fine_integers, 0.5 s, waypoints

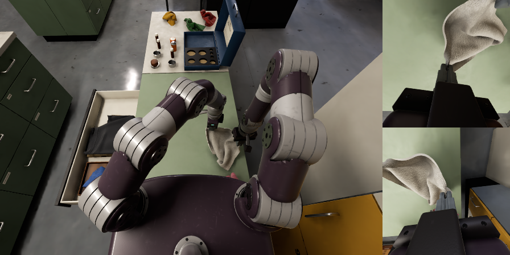R 366 -238 251, 0 0 -100, 9 -100 0, 4. L 452 -106 252, 1 -1 -100, -99 16 -1, 5. Base. Head 0 60. Camera 10 -2 1023, 50 0 -87, 0 -100 0
36562,-23755,25104,31342,1438,52,419,45210,-10609,25220,-20391,23891,-205,495,0,0,0,-1,10487

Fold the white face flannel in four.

38212,-21806,30309,30713,6457,47,231,44978,-6051,30450,-20986,23396,-43,0,4,-1,0,-4,10487
